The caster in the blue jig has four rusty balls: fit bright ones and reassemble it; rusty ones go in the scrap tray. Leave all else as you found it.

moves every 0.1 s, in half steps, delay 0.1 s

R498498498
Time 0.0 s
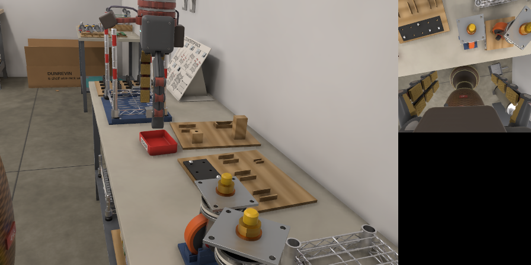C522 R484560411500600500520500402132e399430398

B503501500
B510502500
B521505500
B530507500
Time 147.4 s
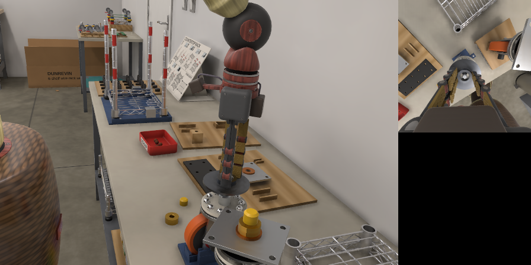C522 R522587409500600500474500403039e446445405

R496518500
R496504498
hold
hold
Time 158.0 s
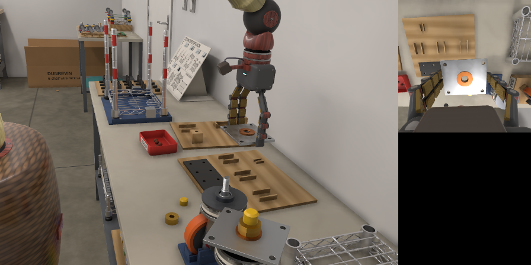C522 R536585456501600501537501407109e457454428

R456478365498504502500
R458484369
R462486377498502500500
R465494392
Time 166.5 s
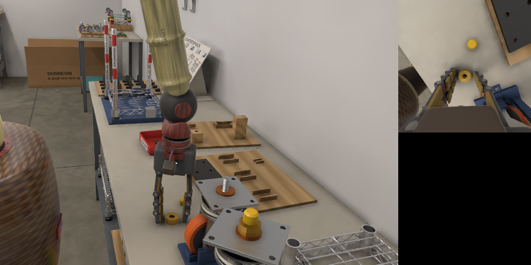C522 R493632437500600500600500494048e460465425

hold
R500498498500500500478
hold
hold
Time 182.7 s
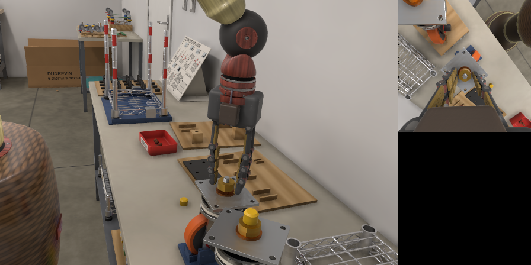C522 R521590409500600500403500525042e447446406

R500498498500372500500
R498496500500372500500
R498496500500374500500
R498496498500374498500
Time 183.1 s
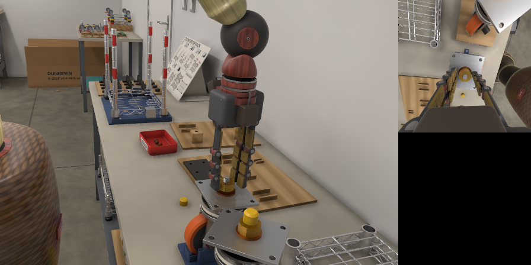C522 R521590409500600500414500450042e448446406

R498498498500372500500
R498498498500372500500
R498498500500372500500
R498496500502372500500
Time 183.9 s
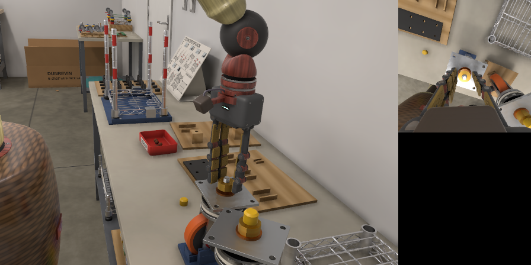C522 R521590409500600500566500425042e447446406

R498498500500372500500
R498496500500372500500
R498496500500374500500
R498496498500404500500
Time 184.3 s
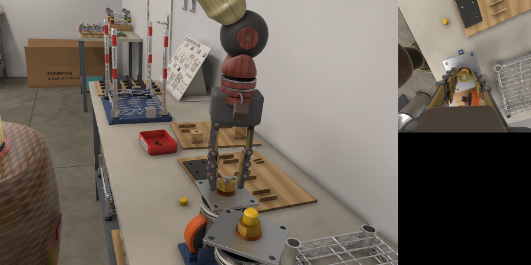C522 R521590409500600500600500504042e448446406

R498498498500450500500
hold
hold
R498496500502502500485
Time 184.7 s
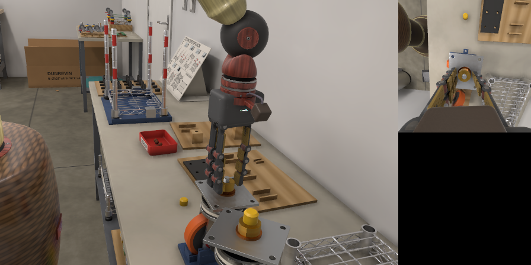C522 R521590409500600500589500546042e448446406

hold
hold
hold
hold
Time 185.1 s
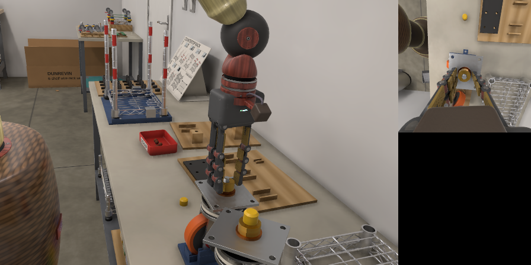C522 R521590409500600500589500546037e448446405

hold
hold
hold
R498498500500500498494
R498498500498530498500
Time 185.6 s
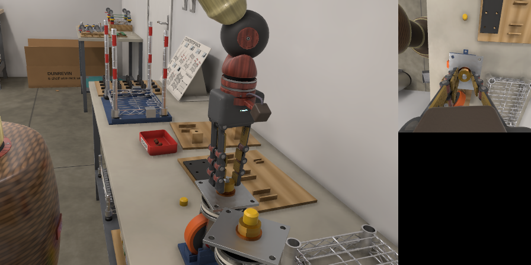C522 R521590409500600500589500546032e448446406

R498498500498578500500
R500498500500614500500
R500498500502626500500
R498498500500628500500
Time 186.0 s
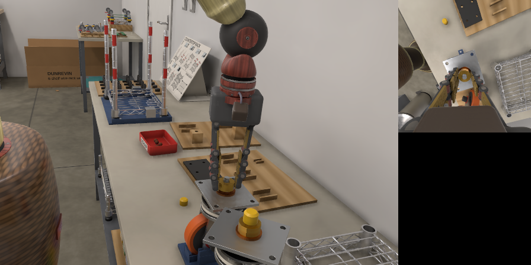C522 R521590409500600500600500492032e448446406

R498498500500628500500
R498498500500628500500
R498498500500628500500
R498498500500628500500
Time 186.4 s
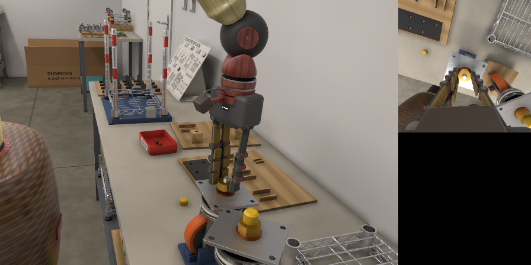C522 R521590409500600500557500418032e448446406

R500498500500628500500
R500498500500628498500
R500498500500628498500
R500498500500628500500
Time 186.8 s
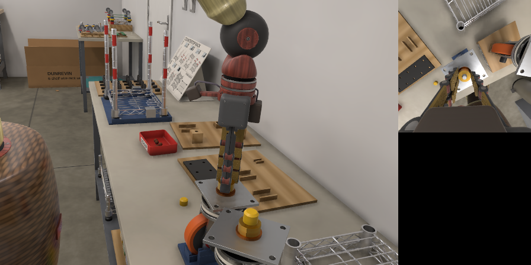C522 R521590409500600500472500404032e448446406

R500498500500628500500
R500498500500628500500
R500498500498626500500
R500498500498626500500
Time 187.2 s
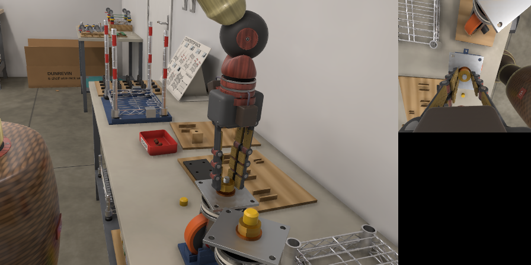C522 R521590409500600500408500461032e448446406

R500498500500628500500
R500498500500628500500
R500496500500628500500
R500496500500628500500
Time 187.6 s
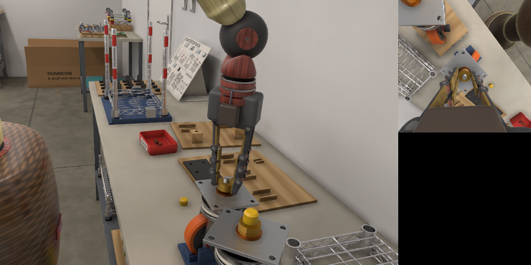C522 R521591409500600500407500536032e448446406

R500496500500628500500
R500496500500596500500
R500496500500550500500
hold
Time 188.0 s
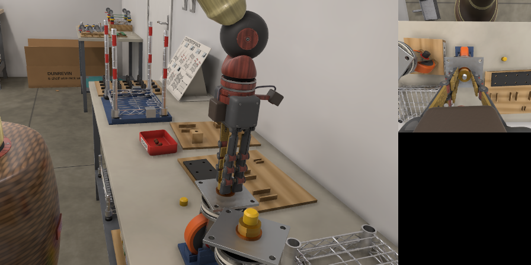C522 R521591409500600500463500593032e448446406

hold
R500496500500498498510
hold
hold
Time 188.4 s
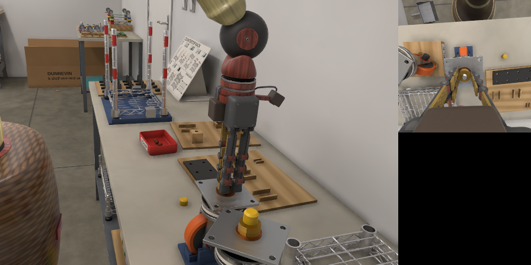C522 R521591409500600500469500595032e448446406

hold
hold
hold
hold
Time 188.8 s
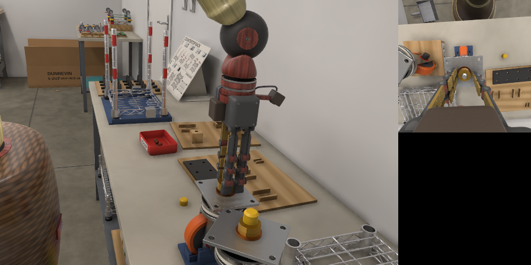C522 R521591410500600500469500595042e448446406

R496498498500470500500
R498498498500422500500
R498498498500386500500
R498496498500374500500
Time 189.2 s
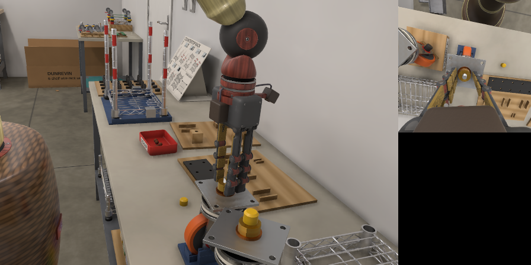C522 R521591409500600500448500585042e448446406

R498496500500372500500
R498496500500372500500
R498498500502372500500
R498498498502372500500
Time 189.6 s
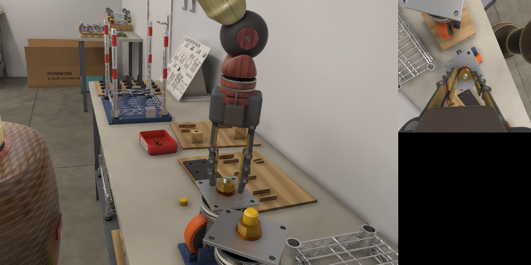C522 R521590409500600500401500514042e448446406

R498498498500372500500
R498496498500372498500
R498496500500372500500
R498496498500374500500
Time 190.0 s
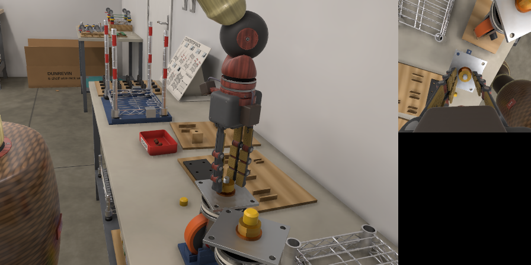C522 R521591409500600500435500424042e448446406

R498498498500374500500
R498498498500372500500
R498498500500372500500
R498496500500372500500
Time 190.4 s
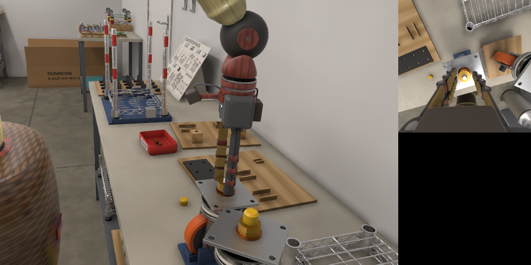C522 R521591409500600500517500401042e448446406

R498496500502372500500
R498496498502372500500
R498498498500374498500
R498498498500374498500
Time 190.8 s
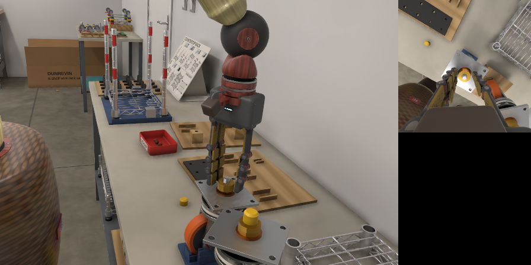C522 R521590409500600500587500451042e448446406

R498498500500372500500
R498496500500372500500
R498498500500404500500
R498496500500452500500
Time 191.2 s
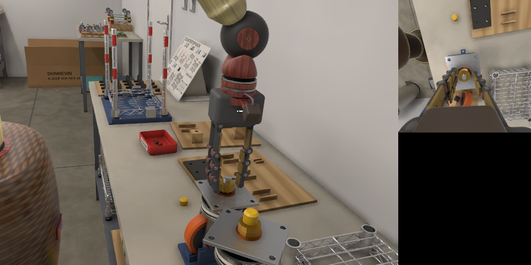C522 R521591409500600500594500535042e448446406

R498498498500486500500
R498496498
hold
R498496500500502500485
hold
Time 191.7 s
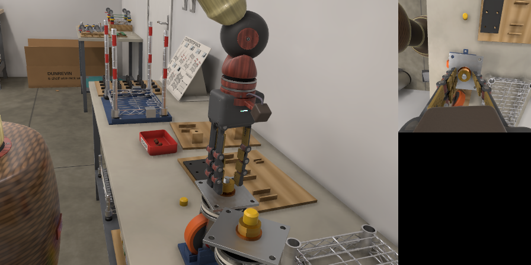C522 R521591409500600500589500546042e448446406

hold
hold
hold
hold
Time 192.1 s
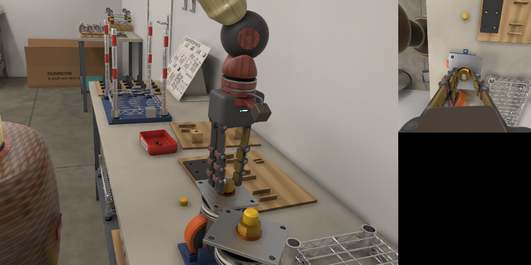C522 R521591409499600500589501546033e448446406

hold
R500498500500500498494
R500498500500510498500
R500498500500554498500
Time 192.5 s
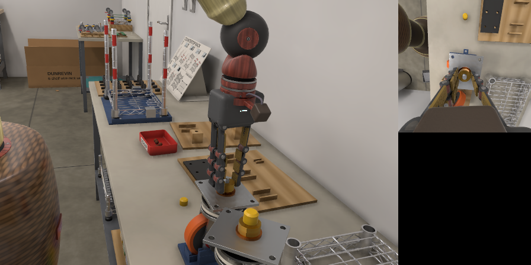C522 R521591409500600500589501546032e448446406

R500498500500598500500
R500498500500624500500
R500498500500628498500
R498498500500628498500
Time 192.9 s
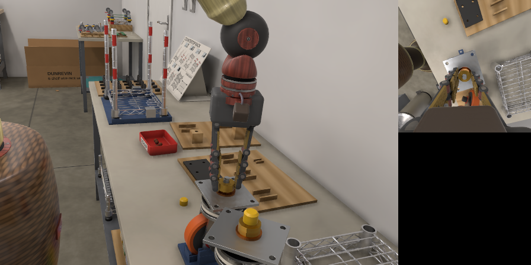C522 R521591409499600500600501493032e448446406

R500498500500628498500
R500498500500630500500
R500498500500630500500
R500498500500630498500
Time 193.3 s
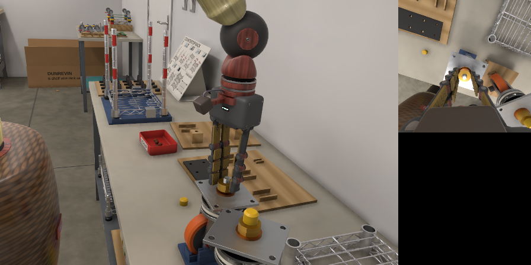C522 R521591409500600500557500418032e448446406

R500498500500628498500
R500498500500628500500
R500498500500628500500
R500498500500630500500
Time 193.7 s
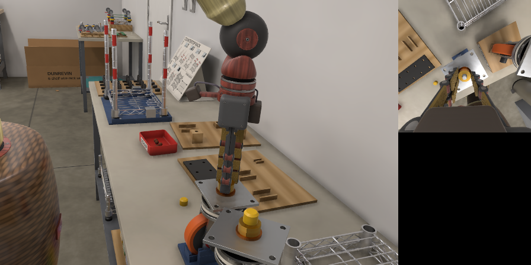C522 R521591409500600500473500404032e448446406

R500498500498630500500
R500498500498628500500
R500498500498628500500
R500498500500628500500
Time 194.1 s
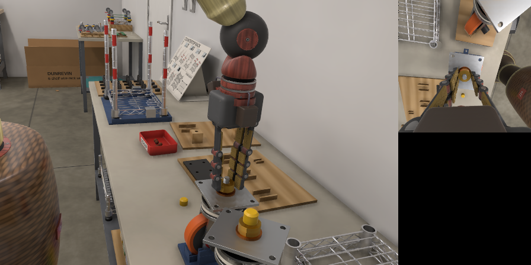C522 R521591409500600500408500460032e448446406

R500498500500628500500
R500498500500628500500
R500498500500630500500
R500498500500630500500
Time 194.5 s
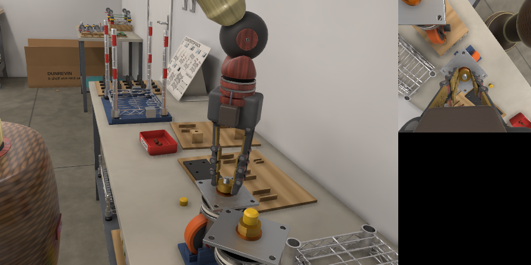C522 R521591409500600500411500546032e448446406

R500498500500618500500
R500496500500574500500
R500496500500530500500
hold
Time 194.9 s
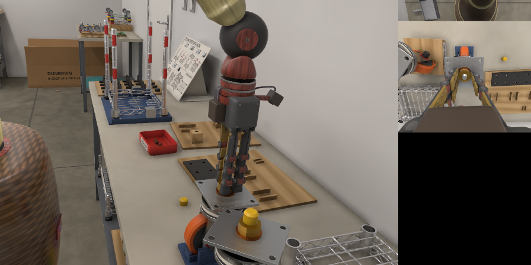C522 R521591409500600500463500593032e448446406

hold
R500496500500500498510
hold
hold
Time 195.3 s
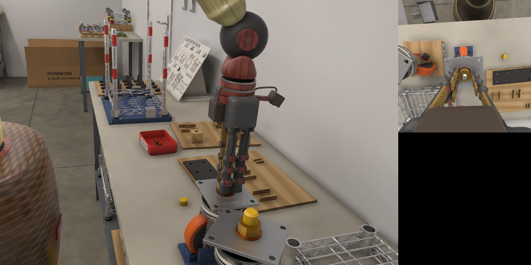C522 R521591409500600500469500595032e448446406

hold
R496498498
hold
R496498498500488500500
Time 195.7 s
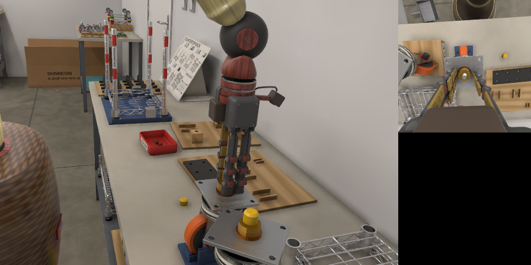C522 R521591409500600500469500595042e448446406

R498496500500446500500
R498496500500402500500
R498496500500378500500
R498498498500374500500
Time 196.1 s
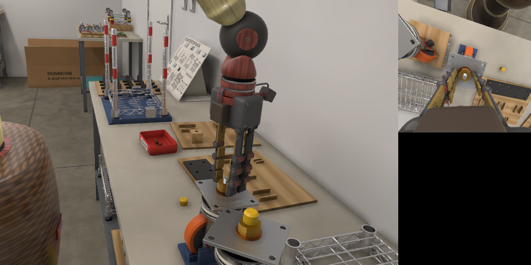C522 R521591409500600500431500572042e448446406

R498498498500374500500
R498498498500374500500
R498496500500374500500
R498496500502374500500
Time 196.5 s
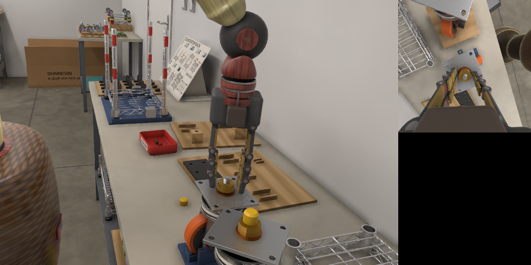C522 R521591409500600500400500504042e448446406

R498496498502372500500
R498498498500372500500
R498498498500374500500
R498498500500374500500
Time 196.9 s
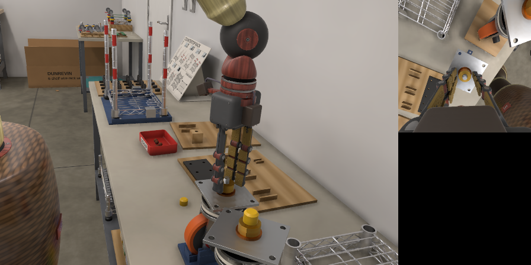C522 R521591409500600500442500418042e448446406

R498496500500374500500
R498496500500372498500
R498496498502374500500
R498498498500374500500
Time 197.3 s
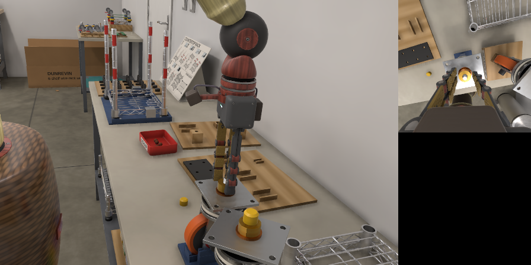C522 R521591410500600500526500403042e448446406

R498498498500374500500
R498498500500372498500
R498496500502374500500
R498496500500374500500
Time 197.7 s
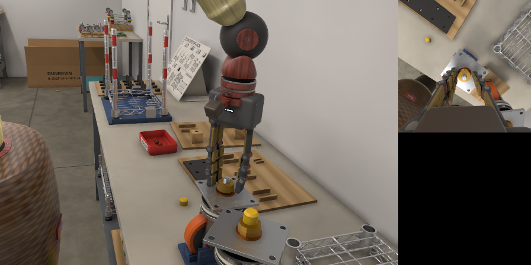C522 R521591409500600500591500459042e448446406

R498498498500374500500
R498498498500372498500
R498498498502372498500
R498496500500374500500
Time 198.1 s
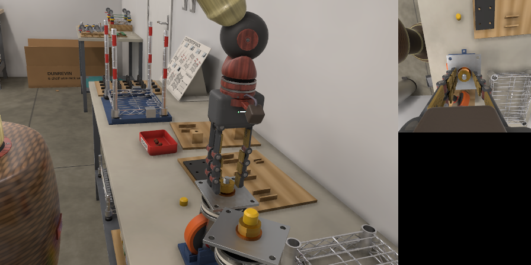C522 R521591409500600500594500533042e448446406

R498496500500374500500
R498496500500384500500
R498498498500426500500
hold
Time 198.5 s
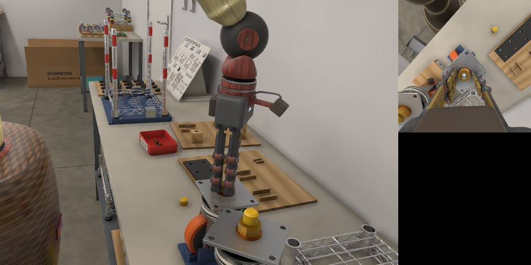C522 R521591409500600500529500596042e448446406

hold
R498496500
R498496500502500498482
hold
R498498498500500500500
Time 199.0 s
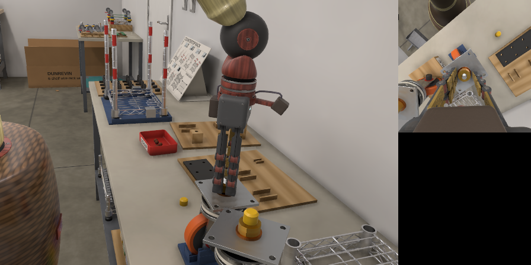C522 R521591409500600500524500597042e448446406

hold
hold
R498496500
hold
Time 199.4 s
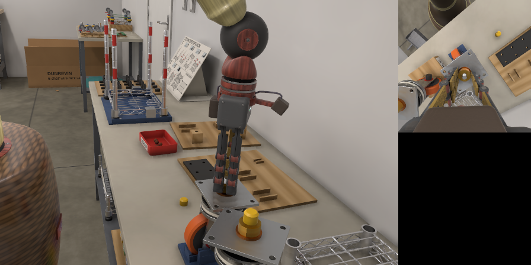C522 R521591409500600500524500597034e448446406

hold
hold
R498496500500530500490
R498496500500576500500
